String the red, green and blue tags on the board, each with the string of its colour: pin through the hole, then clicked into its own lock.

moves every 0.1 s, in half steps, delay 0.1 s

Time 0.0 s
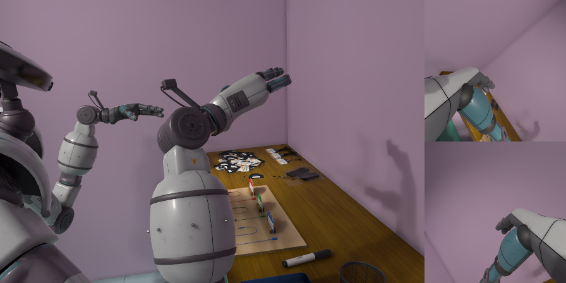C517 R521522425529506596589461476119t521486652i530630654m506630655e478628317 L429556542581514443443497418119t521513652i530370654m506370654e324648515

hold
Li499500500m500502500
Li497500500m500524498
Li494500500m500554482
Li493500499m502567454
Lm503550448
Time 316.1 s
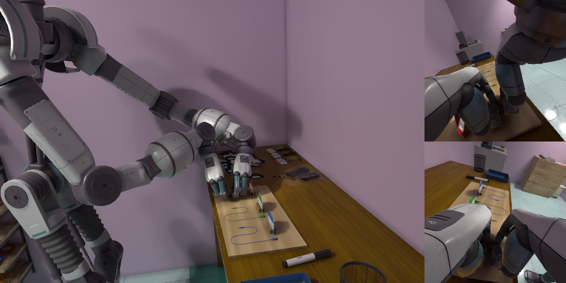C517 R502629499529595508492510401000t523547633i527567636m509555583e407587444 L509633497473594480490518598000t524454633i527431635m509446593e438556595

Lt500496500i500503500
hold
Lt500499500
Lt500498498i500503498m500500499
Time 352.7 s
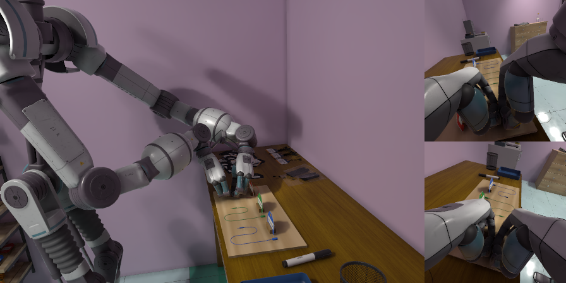C517 R504630504533593517506517402000t524547632i529564633m509554585e408586438 L509633499463591481478511597000t524452634i528435636m509444579e439555595

hold
Rt500501500
Rt501500500
Rt501500500
Rt500501500i500503503
Rt499500500
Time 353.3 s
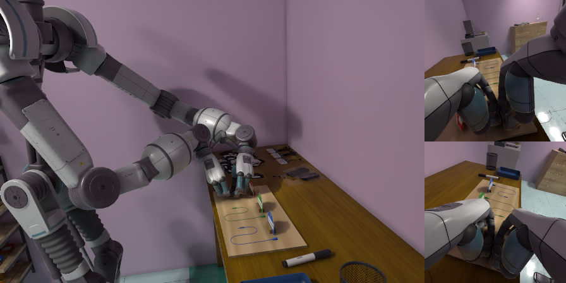C517 R504630504533593517505516401000t524547632i529563632m509554585e408587438 L509633499463591481478511597000t524452634i528435636m509444579e439555595

R501516502
R501510502
R501502502t500501500
R501498502
R497494499t501502499i500501501
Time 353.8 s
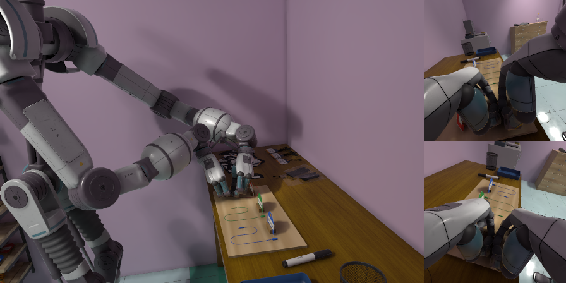C517 R504630504533593518506517402000t524546632i529564633m509554585e407587438 L509633499463591481478511597000t524452634i528435636m509444579e439555595

R491492496t501505498i500497499m500500499
R486494491t501508497i500494497m500501497
R486498491m500500496
R492502493t500502499i500499499m500500496
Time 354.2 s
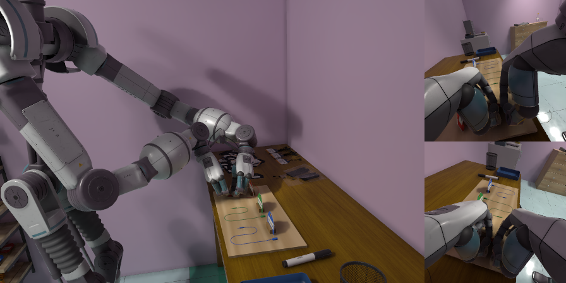C517 R502628504533593518506517402000t524549631i529564634m509555584e406587436 L509633499463591481478511597000t524452635i528435636m509444579e439555595

Rt500498501i500502501m500500496
R500502500m500501500
Rm500500502
Rt500501499i500499499m500500504
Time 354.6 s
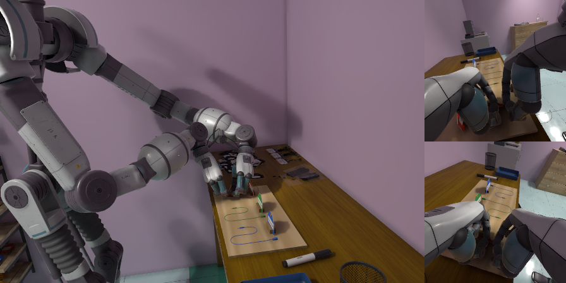C517 R501628503533593518506517402000t524548632i529566635m509555580e405588436 L509633499463591481478511597000t525452635i528435636m509444579e439555595

Rt501504498i501496497
Rt501507497i501493496m500500499
R497504499i501494497m500500497
Rt501501500i500499500m500500496
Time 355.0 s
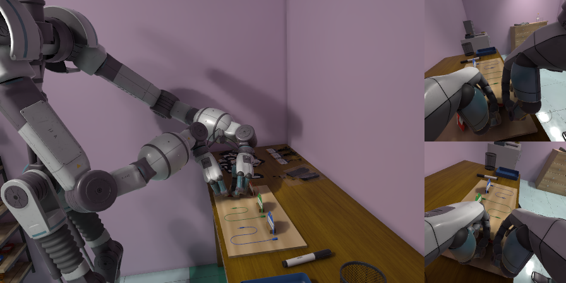C517 R501628503533593518506517402000t524549631i529565634m509555582e405588436 L509633499463591481478511597000t525452635i528435636m509444579e439555595

Rt500498501i499501501m500501497
R500502500m500500501
Rt500499500m500500503
Rt501501499i501499499m500499505 Lt502488494i503511493
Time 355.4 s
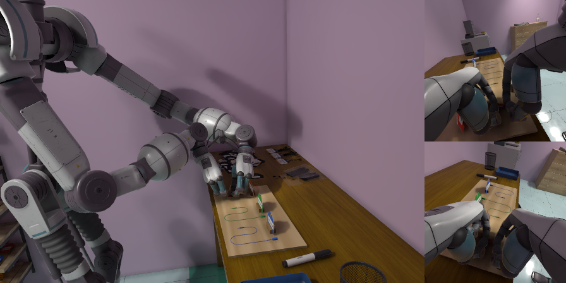C517 R501628503533593518506517402000t524547632i528566635m509555580e405588436 L509633499463591481478511597000t525452635i528435636m509444579e439555595

Rt501505498i501496498m500500503 Lt499500500i500501500
Rt501507497i501494496m500500499 Lt500501500i498500500
Rt501505498i501496498m500500496 Li495496501
Rt500499500i500501500 Lt501504500i498495500m500501502
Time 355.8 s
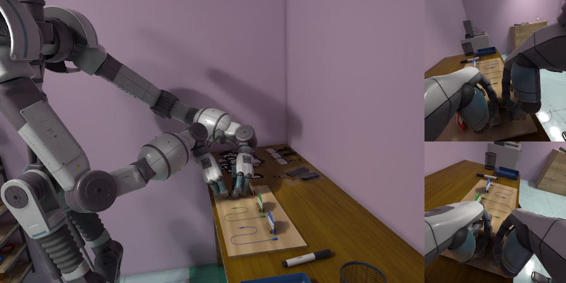C517 R501628503533593518506517402000t524549631i529565634m509555583e405588436 L509633499463591481478511597000t524451634i530436636m509444579e439555595

Rt500498501m500500498 Lt500504500i499494500m500501506
Rm500500502 Lt499507499i498492499m500502509
Rm500500503 Lt499507499i498493499m500501509
Rt501503499i500497499m500500504 Lm500500507
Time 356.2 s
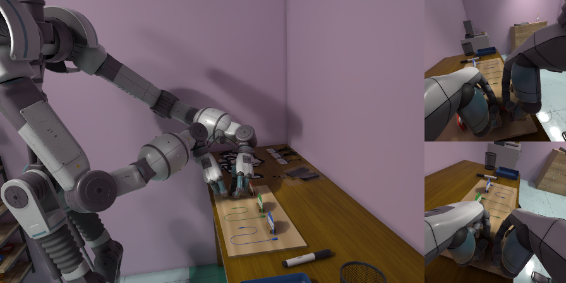C517 R501628503533593518506517402000t524548632i529566634m509555581e405588436 L509633499463591481478511597000t524457634i527428636m509446586e439555595

Rt501506497i501494497m500500501 Lt500501500i500498500m500500503
Rt501507497i501494497m500500498 Lt500499500m500500503
Rt501502499i500498499m500500496 Lm500500502
Rt500499501i499501501
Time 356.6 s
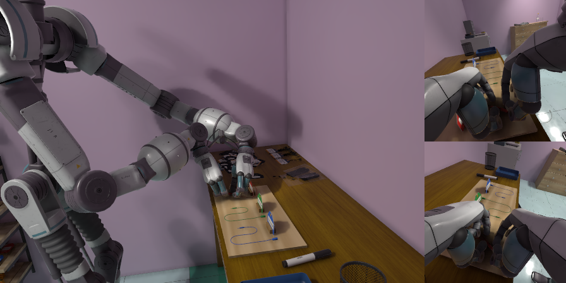C517 R501628503533593518506517402000t524549631i530564634m509555582e405588436 L509633499463591481478511597004t524460633i527425635m509446592e439555595

Rm500501500
Rt500499500i500501500m500500503
Rm500500504
Rt501503498i501497498 L500496500
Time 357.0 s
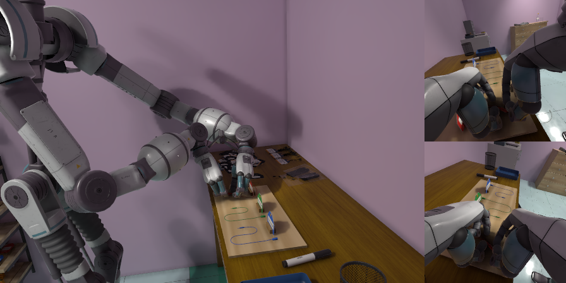C517 R501628503533593518506517402000t524548632i529566635m509555582e405588436 L509633499463591481478511597004t524459633i527425635m509446593e439555595

Rt501506497i501494497m500500501 L500492500
Rt501507497i501494497m500500498 L500486500
Rt501502499i500498499m500500496 L500480500e506486511
Rt500498501i499501501 L501474506499500498500
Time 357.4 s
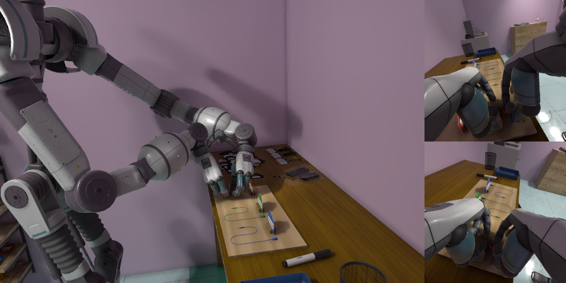C517 R501628503532593518506517402000t524550631i530564634m509555583e405588436 L509631499463591481478511597004t524459633i527425635m509446593e439554596

Ri499502501m500500499 L502472517497500495500
Rm500500503 L502478529493498490500
Rt500501499i500499499m500500504 L502482533489498488500
Rt501505498i501495497 L500486534490498490500
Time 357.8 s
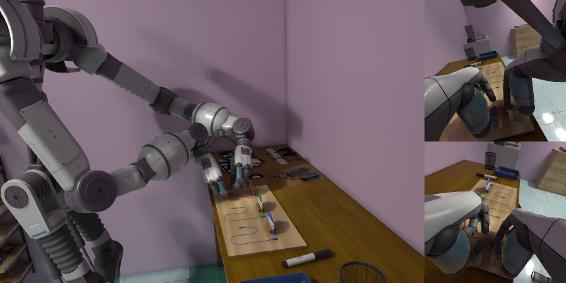C517 R501629503532593518506517402000t524548632i529566635m509555582e405588436 L509625503468592478478515596004t524459633i527425635m509446593e437552601

Rt501507497i501493496m500500499 L500490525494500492500
Rt501505498i501496498m500500496 L502496517496500493500
Rt500499501i499501501 L501498506
Rt500498501i499502501m500500498
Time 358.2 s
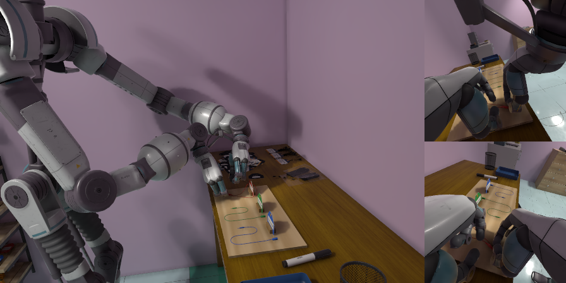C517 R501628503532593518506517402000t524550631i530564634m509555581e405588436 L510624507474593474479521595004t524459633i527425635m509446593e433552607

Rm500500502
Rm500500503
R501498502t501503498i501497498m500500504 L501498502
R505496504t501506497i501494496m500500501 L504496503499500503500
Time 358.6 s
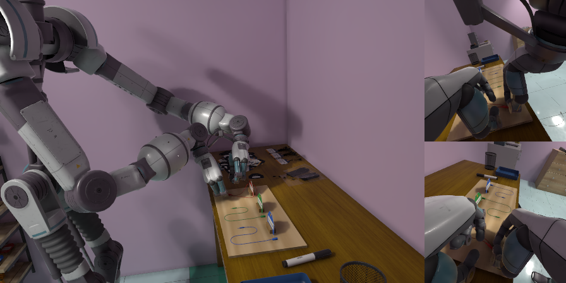C517 R501628503532593518506517402000t523548632i528566635m509555582e405588436 L510624507474593474479521595004t524459633i527425635m509446593e432552607

R507494510500502500500t501507497i501493496m500500498 L506492508497500504500
R511494512500504500500t501504499i501496499m500500496 L510488510496500502500
R513496516499510503500t501499501i500501501 L512484514496500502500
R516500517499516503500t500498501e522488538 L512484514495500503500
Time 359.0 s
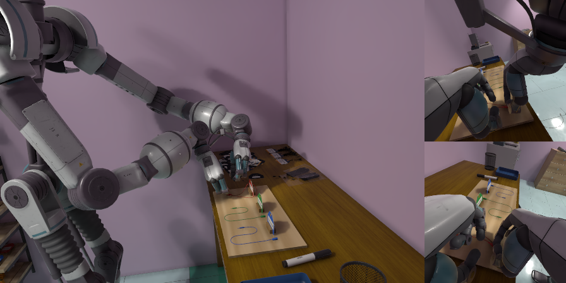C517 R503627504533593518504517402000t524550631i529564634m509555581e406587438 L511622509473592473478522595004t524459633i527425635m509446593e433552607

R514502518499516503500i499502500m500500502e522488533 L509486513
R511504512499512503500t500499500m500500504e521488523 L507492510499502503500
R508504507499508503500t500503499i500497499m500500504e520490508 L505494504499502503500
R504504503500504500500t501506497i501493497m500500501e516490496 L503496501
